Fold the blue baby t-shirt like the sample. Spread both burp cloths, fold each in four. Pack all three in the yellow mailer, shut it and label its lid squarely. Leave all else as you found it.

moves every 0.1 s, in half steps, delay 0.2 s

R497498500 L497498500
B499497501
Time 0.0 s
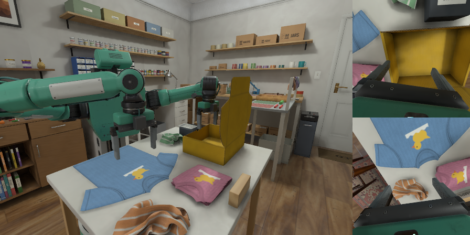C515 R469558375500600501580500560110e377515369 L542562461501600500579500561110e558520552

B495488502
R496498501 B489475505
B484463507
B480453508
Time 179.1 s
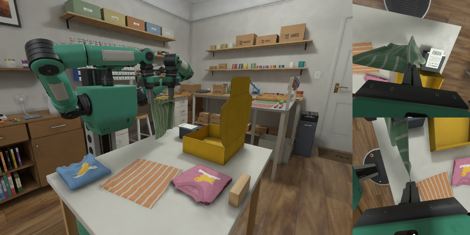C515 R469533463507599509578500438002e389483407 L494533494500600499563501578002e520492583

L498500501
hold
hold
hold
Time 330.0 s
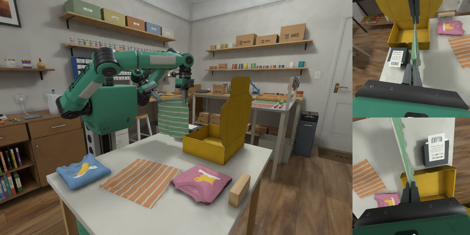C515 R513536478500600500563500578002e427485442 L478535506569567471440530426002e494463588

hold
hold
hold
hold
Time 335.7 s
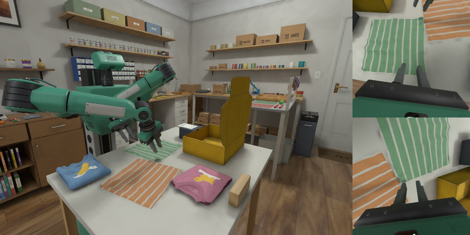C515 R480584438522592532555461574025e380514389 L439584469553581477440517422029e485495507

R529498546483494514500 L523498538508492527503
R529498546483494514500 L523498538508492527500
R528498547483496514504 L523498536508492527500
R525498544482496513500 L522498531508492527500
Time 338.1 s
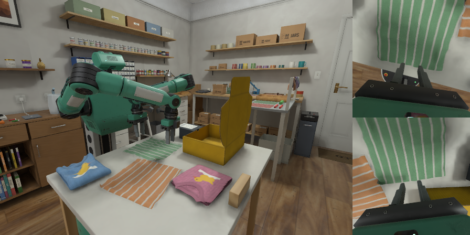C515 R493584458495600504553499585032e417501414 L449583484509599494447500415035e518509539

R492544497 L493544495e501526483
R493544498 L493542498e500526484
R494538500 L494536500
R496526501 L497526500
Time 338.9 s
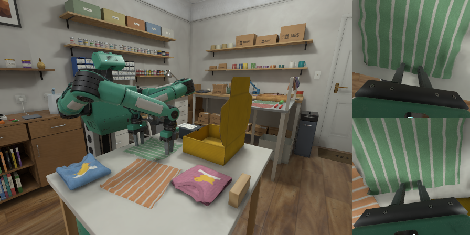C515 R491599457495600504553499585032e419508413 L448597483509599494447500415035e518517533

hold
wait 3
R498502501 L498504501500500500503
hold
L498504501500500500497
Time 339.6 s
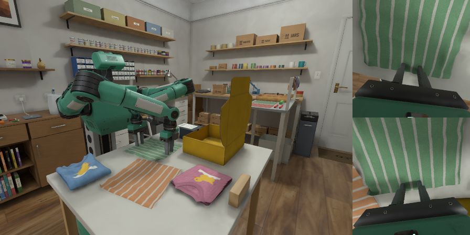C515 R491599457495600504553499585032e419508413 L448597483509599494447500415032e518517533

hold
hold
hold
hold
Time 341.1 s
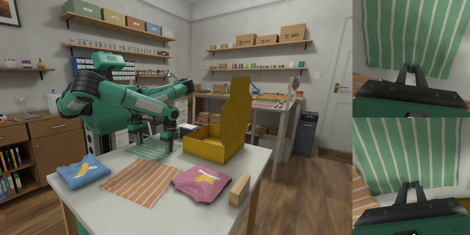C515 R491599457496600504553499585022e419508413 L448597483509599494447500415022e518517534

hold
R497502500500500500495 L498504501500500500493
hold
hold
hold
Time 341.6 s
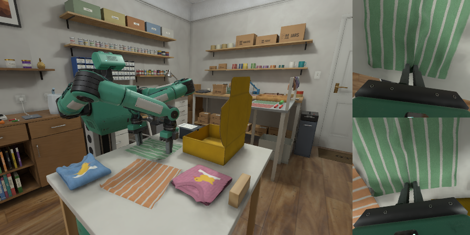C515 R491599457496600503553499585011e419508413 L448597483509599494447500415010e518517534

R498502501501500502497 L498504501500500500497
R498502501501500502497
R500502500500500500497
hold
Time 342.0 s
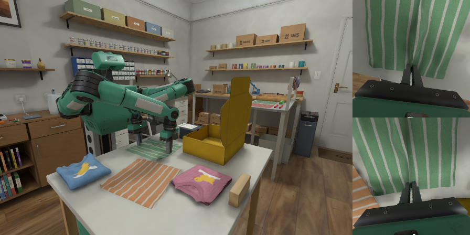C515 R491599457495600504553499585006e419508412 L448597483509599494447500415006e518517534

L498504501500500500495
hold
hold
hold
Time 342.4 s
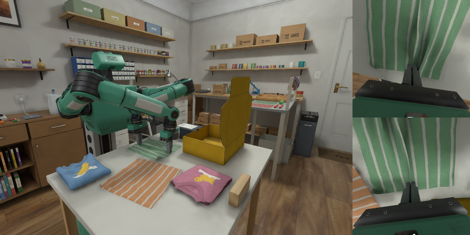C515 R491599457496600504553499585002e419508412 L448597483509599494447500415002e518517534

hold
hold
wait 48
R498480504 L501482504
R501458507e497476508 L502458506
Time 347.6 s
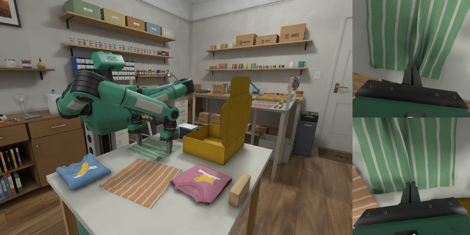C515 R491599457496600504553499585002e419508412 L448597483508599494447499415002e518517534

R502434509 L504438507
R502422511 L504428510
R502420511 L504424510
R503424513 L506424510e499458533
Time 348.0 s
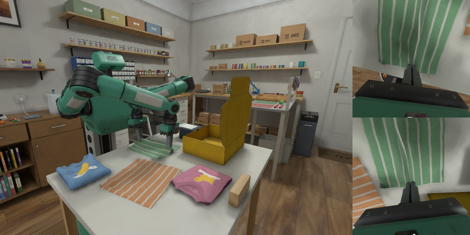C515 R492589458495600504553499585002e417504414 L449588484508599494447499415002e518513537

R506432516 L506434513
R509442519 L509444516
R515456529 L515458529
R524468546e528488539 L527466543
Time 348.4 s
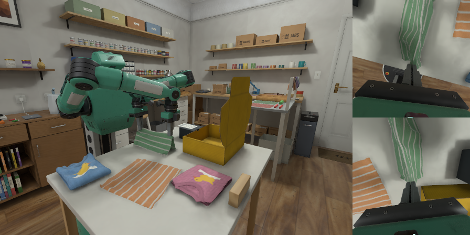C515 R493576460496600504553499585002e416497416 L450575486509599494447499415002e518504544

R537472564e543490555 L538472562
R544474578 L544474578
R549478584 L548478583e522508614
R547482581 L545480580e516514613
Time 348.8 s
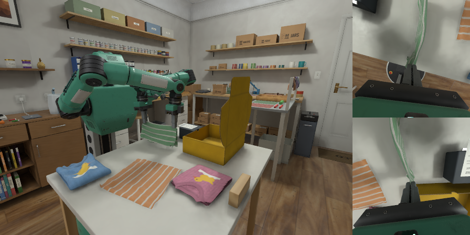C515 R498568469495600504553499585002e421494424 L455567494508599494447499415002e522502557

R538486565 L537486564e510516594
R525490544 L525492547e504514568
R513494524 L514496525
R505498512 L505498512
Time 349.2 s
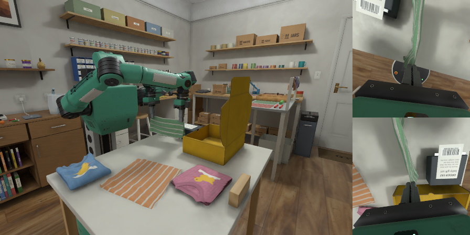C515 R509564486495600503553500585002e431495437 L466563512508599494447499415002e525504580

R500502506 L501502504
R500504503 L500504503
R498510501 L497510500
R496516498 L496516498
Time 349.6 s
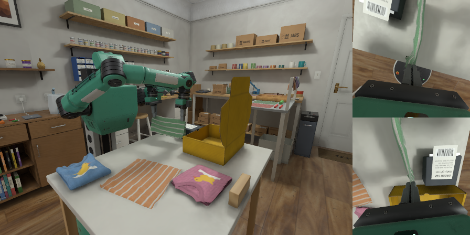C515 R510564489495600504553499585002e433495441 L468563515509599494447500415002e525505585

R495524494 L495524497
R493528492502500499500 L492528494502500499500
R487530485507500496500 L488530484507500496500
R483528475513500491500 L483528475513500491500
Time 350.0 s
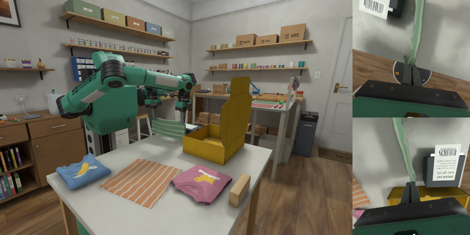C515 R510568489495600504553499585002e434497440 L468567514509599494447500415002e526507584

R477530462516500488500 L474530464516500488500
R472534455519500489500 L469534458519500489500e481488384
R469536455521500487500e454530423 L469538455521500487500e476492378
R469540455522500486500e450536421 L472538455522500486500e466498376
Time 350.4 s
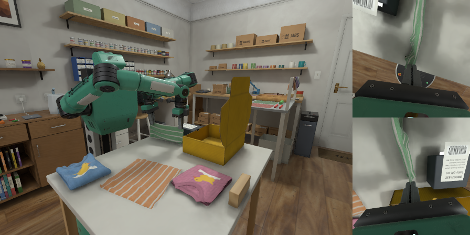C515 R507575483502599513552488584002e429500430 L464574508514599504448511416002e526506568

R469540455522500486500 L470540457522500486500
R469540455522498486500 L469540455521500487500
R472536458519498489500 L472538458516502488500
R474534461515500493500 L474534464513502491500
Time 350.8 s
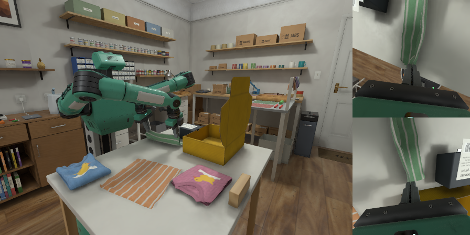C515 R501583474510596527551472581002e419508413 L459582500523596519450528418002e518506542

R478530466510500494500 L477532467511500491500
R479528470510500494500 L479528470509500492500
R482524473512500492500 L482524473510500494500
R484518479510500494500 L486518481510500494500
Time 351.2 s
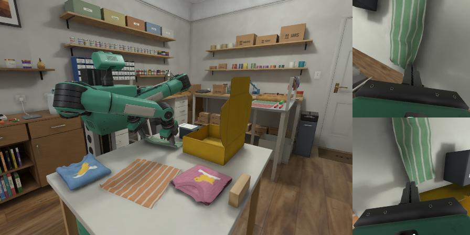C515 R496590466516591538548459578002e409517401 L453589491530591529452541422002e510510524

R492508491507500496500 L492508491
Re499504498
L500498503500500500500
R500498503
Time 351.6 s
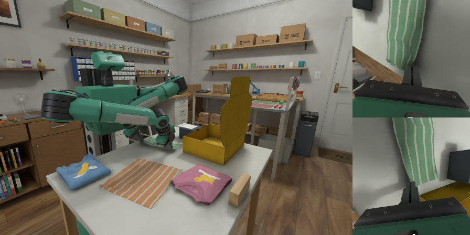C515 R493595461520587545546451574002e402523396 L450594487534587535454548425002e504513515

hold
hold
hold
R500498503499500498516 L500498503500500500516
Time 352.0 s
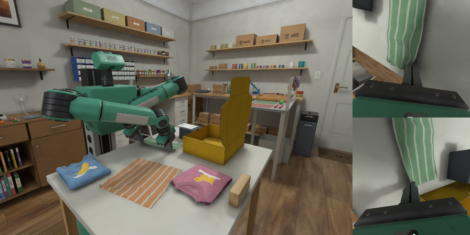C515 R493594461520587545546451574002e402523396 L450593487534587535454548425002e504513515

hold
hold
hold
hold
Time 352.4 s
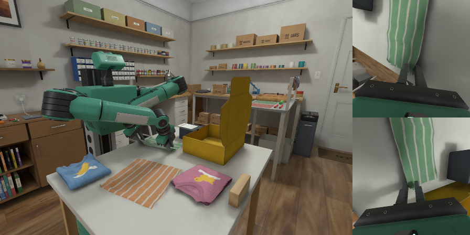C515 R493594461521587544546451574018e402522396 L451593487533587535454548425018e504513515

hold
R499490498 L497490500e498492501
R495474494 L493474495e492482499
R491460487 L487462488
R487456479 L481458485
R486464472497500503500 L480466477496500501500
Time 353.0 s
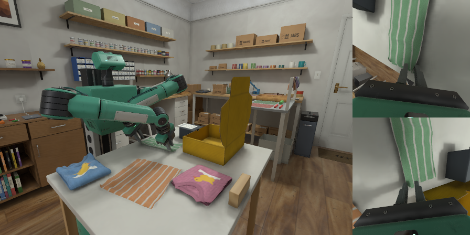C515 R493591460521587544546451574018e401521395 L450590486534587535454548426018e503511515

R490478467492498507500 L484480469493498504500
R493490458488498508504 L486492456490496506504
R494494447485496507500 L488496447485496507500
R493494437485496507500e496486501 L490496434485498507500e490506488
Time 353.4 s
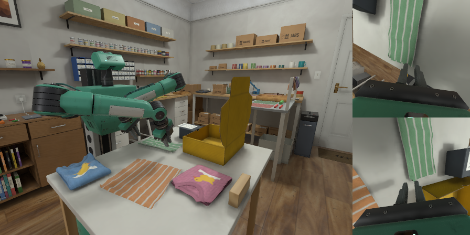C515 R490585453518589541546455576018e397518394 L446584480532589533453545424019e501508514

R495492427485498507500e496488501 L493498424485498507500e486506483
R496492422487498509503e494492500 L496498416485498507503
R497494415487498509500e497496500 L496498410485496507500
R500494415487498506500e501496502 L499498408485496507500
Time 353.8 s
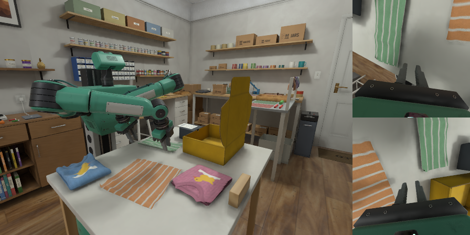C515 R489584439513594532547466581025e395515394 L444584465526594524453534419025e498509511

R501494412487496506500 L500498405485498507500
R501494412485496507504 L501496404485498507504
R502496414485498507500 L501498404485498507500
R503496418485498507500 L504498410484498506500
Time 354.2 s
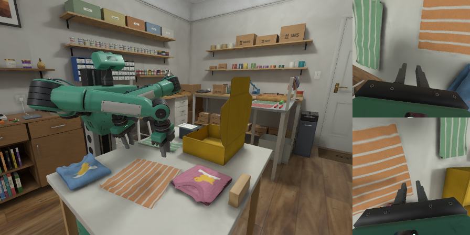C515 R489583420507597524546475585029e395514394 L444584445520597516453523415029e494513505

R501496422485498507500 L505498414484496506500e472516474
R501496431485496507503 L503498421485496507503e472512477
R502496438485496507500 L502498429485498507500e476518478
R502496448485498507500 L503498442484498506500
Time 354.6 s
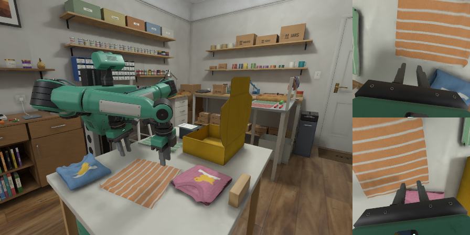C515 R490583402501599515546487588032e396515395 L445583425515599507455513412032e488517500

R501496459484498506500 L502498453484498506500
R499496474488498505500 L501498470488498505500
R499496490
R500498500498500501503 L500498500498500501503
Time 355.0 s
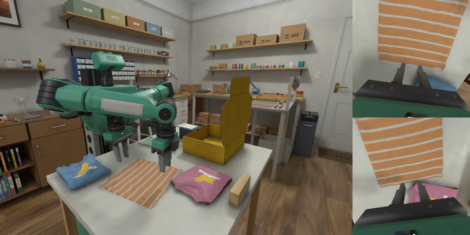C515 R490583391496600505544498590032e400514397 L445583413510599497456502410032e484520496

R500498503
hold
hold
hold
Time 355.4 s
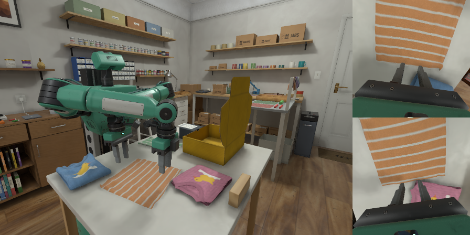C515 R490583391495600504544499590035e401514397 L445583412509600496456500410035e484521496

hold
hold
R501498504 L501496504
hold
R500498506
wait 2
R498514501 L498514504
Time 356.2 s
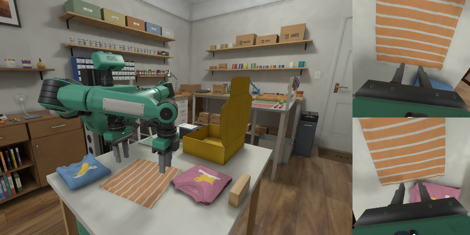C515 R490583391495600504544499590035e401514397 L445583413509600496456500410035e485520496

R497532503e507514499 L498530504
R495548504e506520498 L497542503
R497552505e506524498 L497542503
R495548504 L498540504
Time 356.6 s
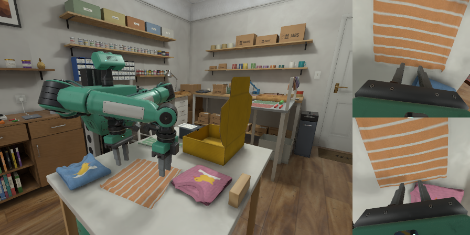C515 R490587391495600504544499590035e401515397 L445586413509600496456500410035e485522496

R495536504 L500532503
R497518503 L498518504
hold
R500498503
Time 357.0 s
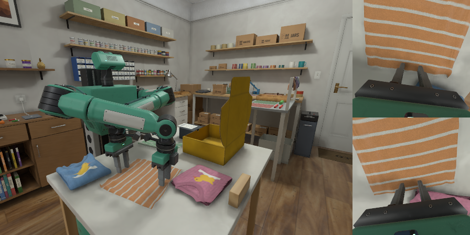C515 R489597392495600504544499590035e401519396 L445596413509600496456500410035e485527495

hold
hold
R498502501 L500502503
R498506501 L500504503
R500508503 L500508503
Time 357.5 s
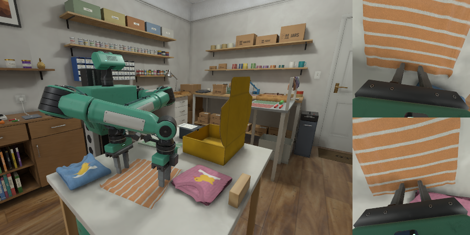C515 R489598392495600504544499590035e402520396 L445596413509600496456500410035e485527495

R500506503 L500506503
R500504503 L500504503
R498500501499500498497 L500504503500500500497
hold
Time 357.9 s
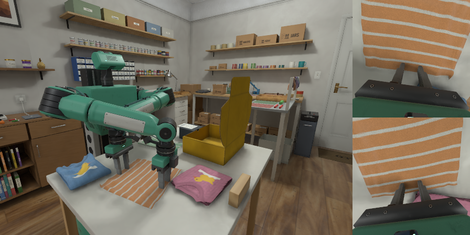C515 R489599392495600504544499590035e402521396 L445597413509600496456500410035e485528495

hold
R500500503
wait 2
R500500503500500500496 L500504503500500500495
hold
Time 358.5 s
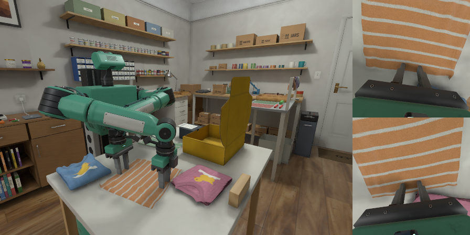C515 R489600392496600503544499590032e401521396 L445597413509600496456500410032e485528495

hold
hold
R498500501500500500493 L500504503500500500494
hold
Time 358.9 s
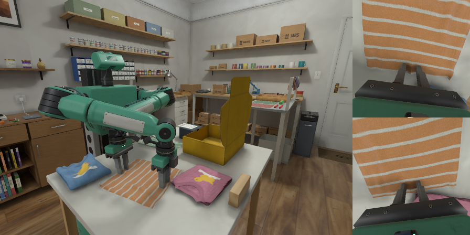C515 R489600392496600503544499590028e401521396 L445597413509600496456500410028e485528495

hold
hold
R500500503500500503495 L500504503500500500494
hold
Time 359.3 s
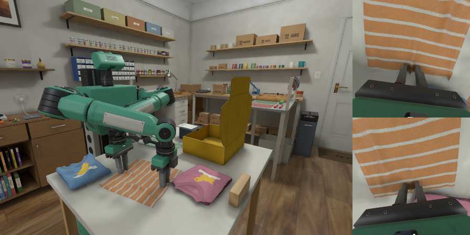C515 R489600392496600503544499590021e401521396 L445597413509600496456500410022e485528495

R500500503500500500500
hold
R498500501500500500494 L500504503499500498494
hold
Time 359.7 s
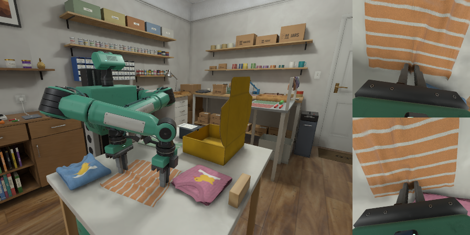C515 R489600392495600503544499590016e402521396 L445597413509600496456500410016e485528495

hold
hold
R501500502500500500497 L500504503500500500497
hold
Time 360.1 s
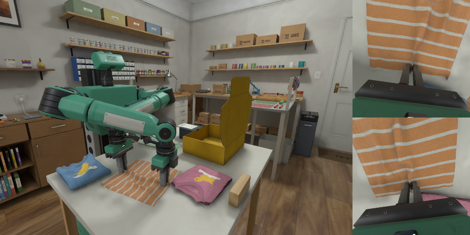C515 R489600392495600503544499590010e402521396 L445597413509599495456500410010e485528495

R500500503
hold
R500500503500500500495 L500504503500500500495
hold
hold
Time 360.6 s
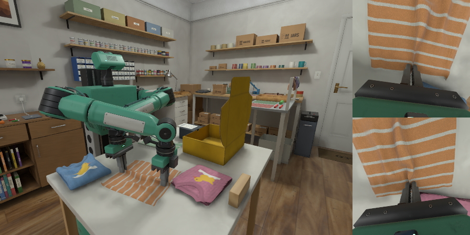C515 R489600392495600503544499590005e402521396 L445597413509599495456500410005e485528495

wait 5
R498480504 L498484504e496488498
R495458507 L495462507
R492436507 L492440507
R491428511 L492430509
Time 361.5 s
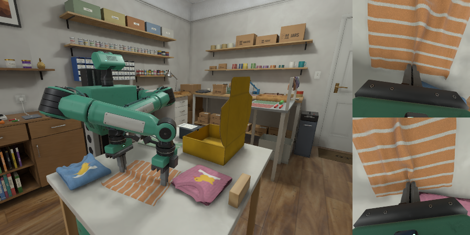C515 R489599392495600503544499590002e401520396 L445596413509599495456500410002e485527495

R492424509 L494424508
R492426509e494464508 L494426508e493464504
R491430508 L494430508e491466502
R492434509 L492436507e491470502
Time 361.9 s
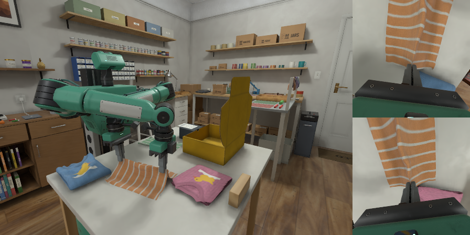C515 R488585393495600503544499590002e398514396 L443583414509599495456500410002e485520497

R491442508 L492444507e491474502
R492448507 L492448507
R492458507 L492458507
R495468507 L494468505
